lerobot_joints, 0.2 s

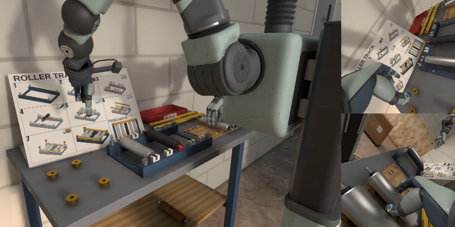R joints 130 59 20 117 21 -28 -125, 367 -239 28, -1 1 -100, 0 100 1, 35, tips 13 15 105, 20 62 106, 5 63 105, -8 34 55. L joints 170 19 -38 129 -27 -15 -56, 400 335 193, 0 -1 -100, -91 42 0, 29, tips 13 -11 104, 12 -67 105, 5 -37 62, -8 -34 55. Torso joints 713. Base. Camera -191 614 375, 67 -68 -29, -71 -71 2
{"right_j1.pos": 129.7, "right_j2.pos": 59.2, "right_j3.pos": 19.5, "right_j4.pos": 117.1, "right_j5.pos": 21.5, "right_j6.pos": -27.5, "right_j7.pos": -125.5, "right_grip.pos": 44, "right_thumb_x.pos": 12.8, "right_thumb_y.pos": 14.7, "right_thumb_z.pos": 104.8, "right_index_x.pos": 20.0, "right_index_y.pos": 61.9, "right_index_z.pos": 105.9, "right_middle_x.pos": 5.3, "right_middle_y.pos": 63.2, "right_middle_z.pos": 105.5, "right_ring_x.pos": -8.4, "right_ring_y.pos": 33.5, "right_ring_z.pos": 55.3, "left_j1.pos": 169.7, "left_j2.pos": 18.5, "left_j3.pos": -38.0, "left_j4.pos": 128.7, "left_j5.pos": -27.2, "left_j6.pos": -14.5, "left_j7.pos": -56.0, "left_grip.pos": 35, "left_thumb_x.pos": 12.6, "left_thumb_y.pos": -10.7, "left_thumb_z.pos": 104.3, "left_index_x.pos": 12.3, "left_index_y.pos": -67.2, "left_index_z.pos": 105.5, "left_middle_x.pos": 4.8, "left_middle_y.pos": -36.5, "left_middle_z.pos": 62.0, "left_ring_x.pos": -8.4, "left_ring_y.pos": -33.8, "left_ring_z.pos": 55.2, "t1.pos": 712.8, "forward.pos": 0.0, "left.pos": 0.0, "turn_left.pos": 0.0}

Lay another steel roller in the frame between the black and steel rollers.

{"right_j1.pos": 129.7, "right_j2.pos": 59.2, "right_j3.pos": 19.5, "right_j4.pos": 117.1, "right_j5.pos": 21.5, "right_j6.pos": -27.5, "right_j7.pos": -125.5, "right_grip.pos": 21, "right_thumb_x.pos": 13.8, "right_thumb_y.pos": 27.3, "right_thumb_z.pos": 101.8, "right_index_x.pos": 19.1, "right_index_y.pos": 53.1, "right_index_z.pos": 104.0, "right_middle_x.pos": 5.2, "right_middle_y.pos": 56.8, "right_middle_z.pos": 103.5, "right_ring_x.pos": -8.4, "right_ring_y.pos": 33.5, "right_ring_z.pos": 54.3, "left_j1.pos": 169.7, "left_j2.pos": 18.5, "left_j3.pos": -38.0, "left_j4.pos": 128.7, "left_j5.pos": -27.2, "left_j6.pos": -14.5, "left_j7.pos": -56.0, "left_grip.pos": 35, "left_thumb_x.pos": 12.5, "left_thumb_y.pos": -10.2, "left_thumb_z.pos": 104.5, "left_index_x.pos": 12.4, "left_index_y.pos": -67.1, "left_index_z.pos": 105.4, "left_middle_x.pos": 4.8, "left_middle_y.pos": -36.7, "left_middle_z.pos": 61.5, "left_ring_x.pos": -8.4, "left_ring_y.pos": -33.6, "left_ring_z.pos": 54.5, "t1.pos": 712.8, "forward.pos": 0.0, "left.pos": 0.0, "turn_left.pos": 0.0}
